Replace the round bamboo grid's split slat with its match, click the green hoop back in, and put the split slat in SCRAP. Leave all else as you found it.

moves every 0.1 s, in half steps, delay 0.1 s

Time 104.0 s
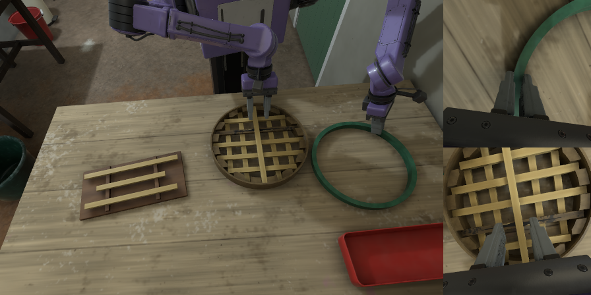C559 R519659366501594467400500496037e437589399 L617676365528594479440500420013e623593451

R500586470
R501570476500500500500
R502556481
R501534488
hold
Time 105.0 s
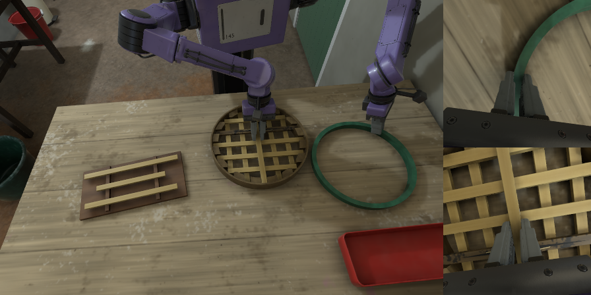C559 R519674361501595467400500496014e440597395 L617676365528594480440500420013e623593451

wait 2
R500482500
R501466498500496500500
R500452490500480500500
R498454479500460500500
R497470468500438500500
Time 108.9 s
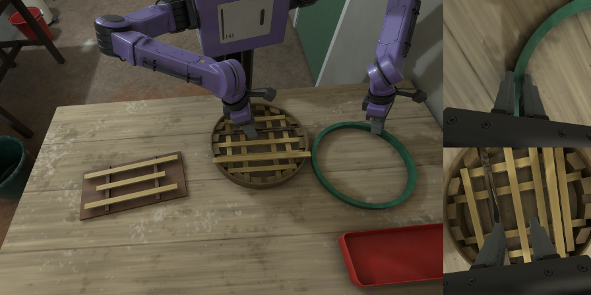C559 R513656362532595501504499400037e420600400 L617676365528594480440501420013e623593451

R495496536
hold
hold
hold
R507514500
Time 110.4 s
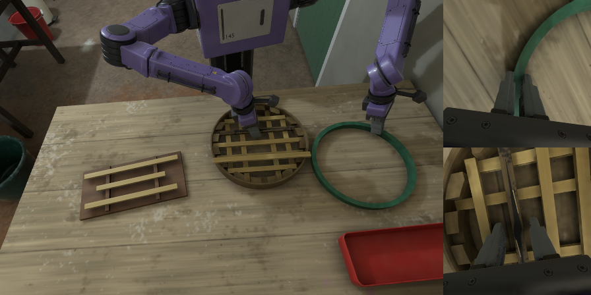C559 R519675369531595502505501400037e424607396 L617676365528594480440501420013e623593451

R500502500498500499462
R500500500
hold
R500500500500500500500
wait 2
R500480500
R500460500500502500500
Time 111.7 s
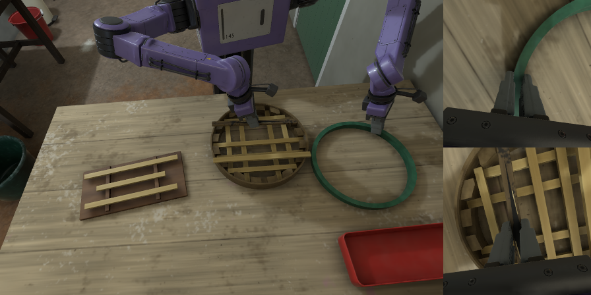C559 R513662369532595497490500401014e416602402 L617676365528594479440500420013e623593451

R383496490500590503500
R380500491499592502500
R379502492499594502500
R377502491499594502500
R378504494502592501500
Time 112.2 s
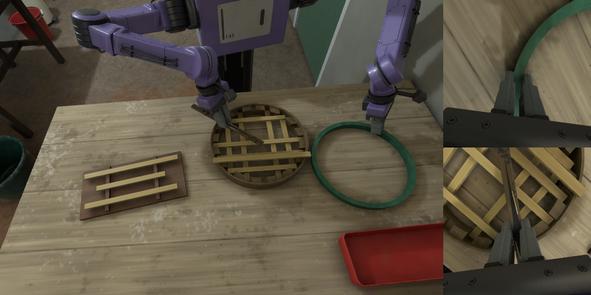C559 R488661366523595478430500428014e398604415 L617676365528594480440501420013e623593451

R385520494502586501500
R399540495500576503500
R432568497500552503500
R467582498
R488578499
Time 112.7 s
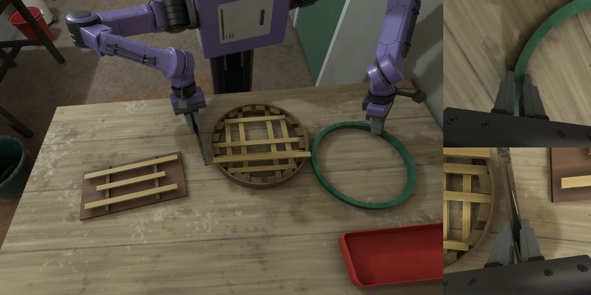C559 R468666365509595470404500473014e390611423 L617676365528594480440501420013e623593451

R497562500
R499536502
hold
hold
hold
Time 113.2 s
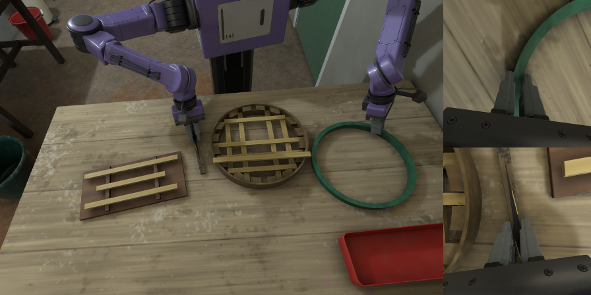C559 R466678365507595470403500477014e390613422 L617676365528594480440501420013e623593451

R501500498500500500510
hold
R501496498
R500480500
R500456500
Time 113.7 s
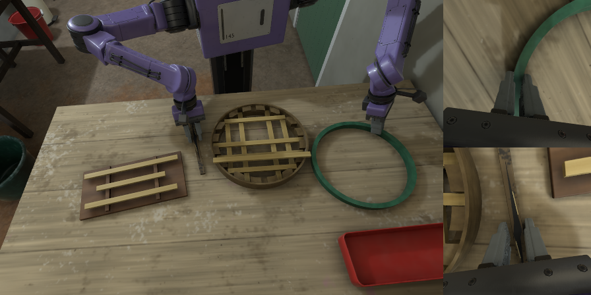C559 R466678365507595470403500477024e390613422 L617676365528594480440501420013e623593451

R500418497500502500500
R494390488500510500519
R477390460499534502500
R457410431499562502521
R443438405498582503500
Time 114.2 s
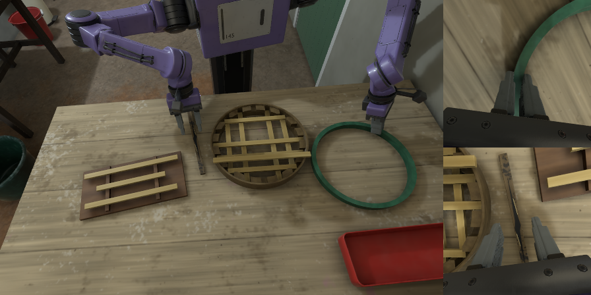C559 R464660361503595468401499488058e392607422 L617676365528594479440500420013e623593451

R438458396496592502519
R436470392496594502500
R433474393496596502512e559472447
R434476394495596504500
R434476394495596504500
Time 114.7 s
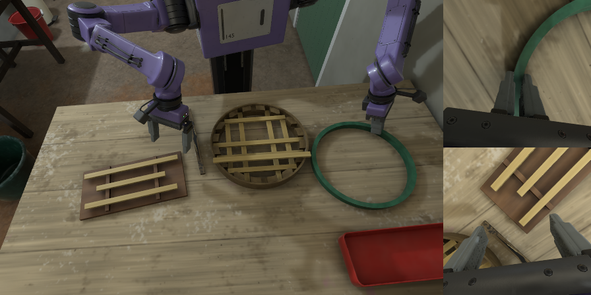C559 R451651339482594473415499553094e404599412 L617676365528594480440501420013e623593451

R436476395496596505500
R440476400496592505500
R448482416496578505500
R461486436496560502500
R476492462496536502500
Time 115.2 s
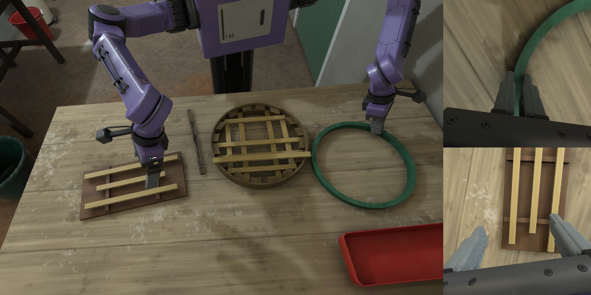C559 R438646318466593489466498594094e424597399 L617676365528594480440501420013e623593451

hold
hold
hold
hold
R494514498500500500460
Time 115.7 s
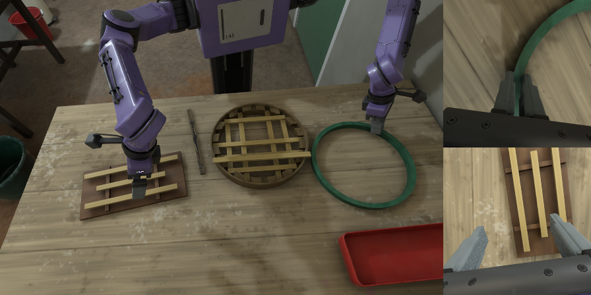C559 R436645315464593492477500597094e427598398 L617676365528594480440501420013e623593451

R484532498500500500460
R471558499500502500460
R461578499500502500484
R454590498
R455592497498502499500
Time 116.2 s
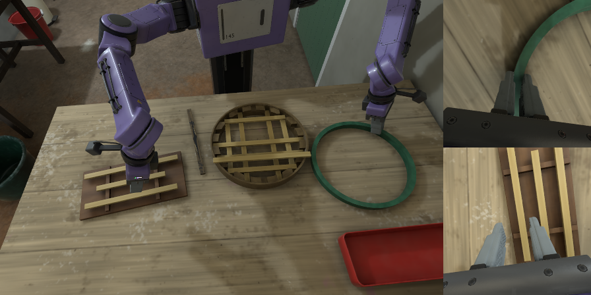C559 R431655314464593492478500597037e423604398 L617676365528594480440501420013e623593451

R458584496
R465574497
R475560497500502500500
R482548497
R490528497
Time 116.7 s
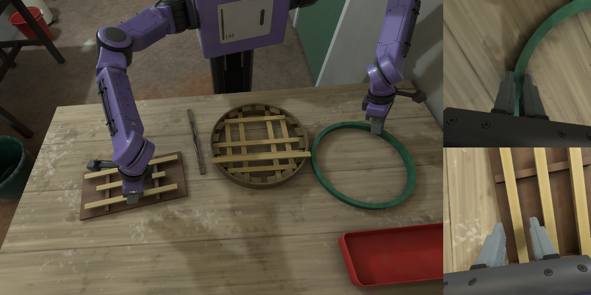C559 R423672313465593492479500598037e419611397 L617676365528594480440501420013e623593451

hold
hold
R500500500500500500462
hold
hold
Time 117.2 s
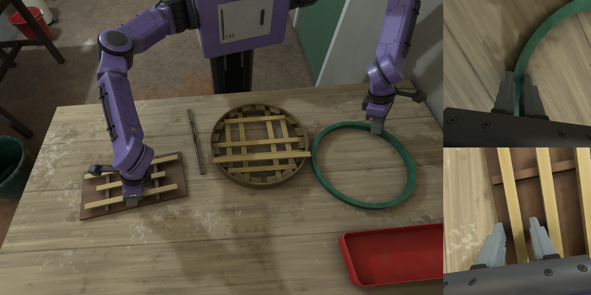C559 R422674313465593492479500598020e419612397 L617676365528594480440501420013e623593451

hold
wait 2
R500480500
R502458501500498500500
R515432506500486500500
R531420515500472500500
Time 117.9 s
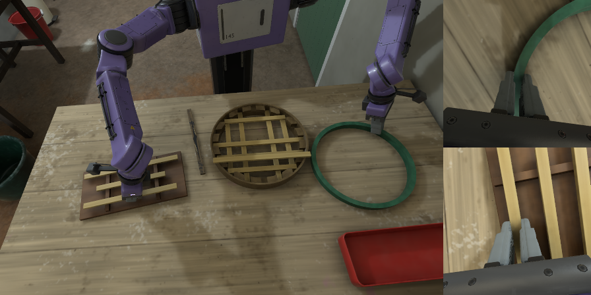C559 R422670313465593492478500598014e418609398 L617676365528594480440501420013e623593451

R559436529500448500500
R582464541500428500500
R599488548502412501500
R606498552502406501500
R609500554500406500500
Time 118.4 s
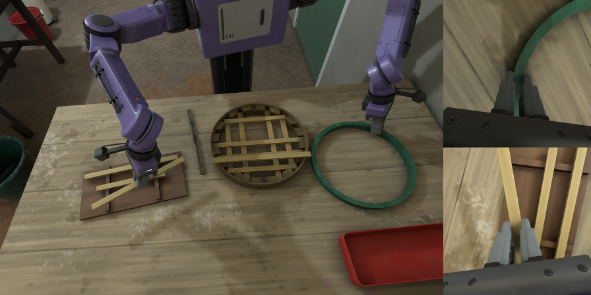C559 R437660321471593477437500578014e409603406 L617676365528594480440501420013e623593451

R611502555501406498500
R611502555501406498500
R610502557501404498500
R611502558501404498500
R612500561501404498500
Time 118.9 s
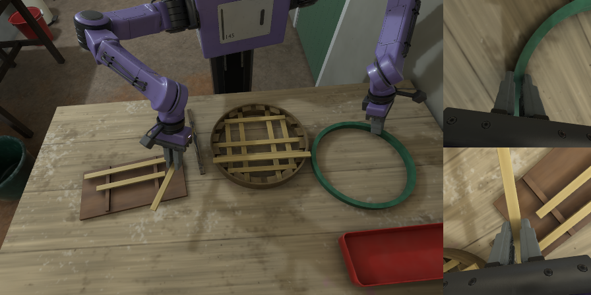C559 R460661333493593464402500518014e403604411 L617676365528594480440501420013e623593451

R612502561500406500500
R612502561500406500500
R611502562501406498500
R611502565501404498500
R611502565501404498500e522506477
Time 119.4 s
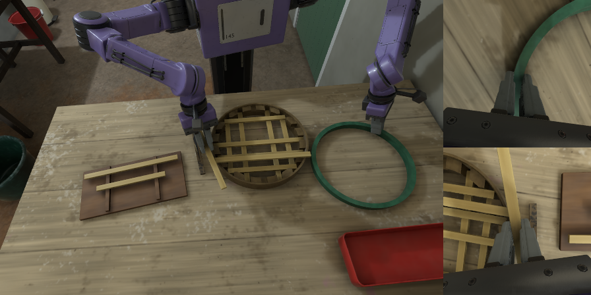C559 R483661346517593468413499451014e404604409 L617676365528594480440501420013e623593451

R610502567501404498500
R608500566501404498500
R607502567501404498500
R605506566501406498500
R599514564501412498500
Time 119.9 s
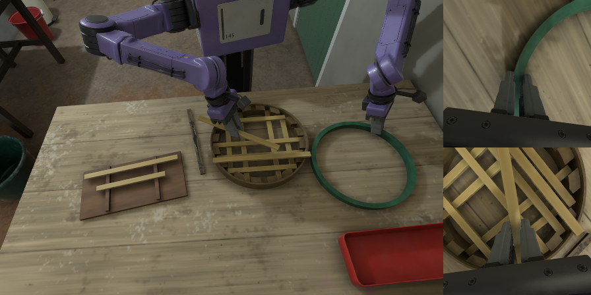C559 R504661359533593485460499408014e411604404 L617676365528594480440501420013e623593451

R574528548501434498500
R546538529501460498500
R519532512
R505518504500494500500
hold
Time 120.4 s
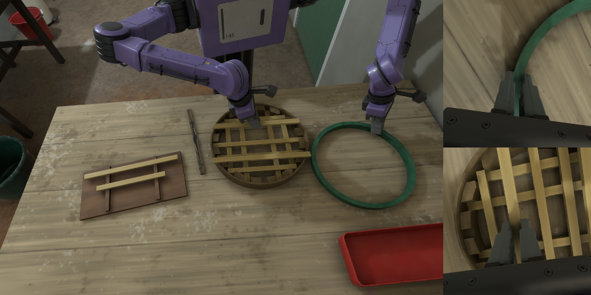C559 R518667369536593502504500400014e420606398 L617676365528594480440501420013e623593451

hold
hold
R501516498
R504528498
R504532498
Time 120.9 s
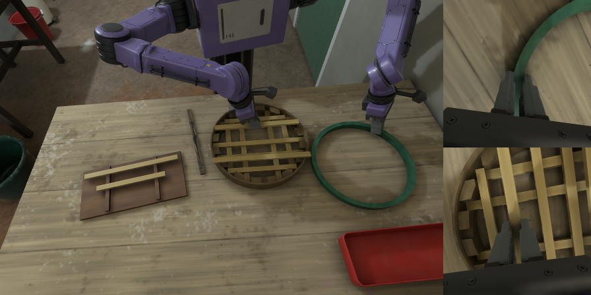C559 R518668369536593502504500400014e421606398 L617676365528594480440500420013e623593451

R501522498
R500512500
R500506503
R502504504
R501502506
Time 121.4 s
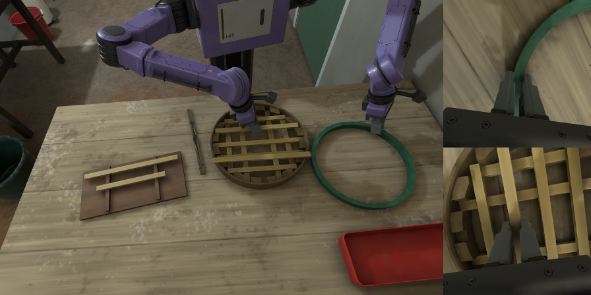C559 R519672369536593501505500400014e421608397 L617676365528594480440500420013e623593451

R501500506
R501500506
R501502506
hold
R499506502
